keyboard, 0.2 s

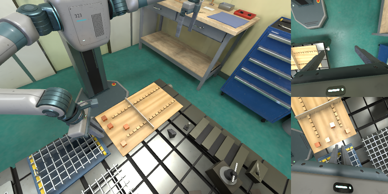R -159 567 243, 31 95 6, 15 1 -99, 13. L 277 362 853, 0 100 0, 72 0 69, 128. Base. Camera 662, 6 77 63, 100 -8 0

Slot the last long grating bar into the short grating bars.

R> d24 w21 k1 e8
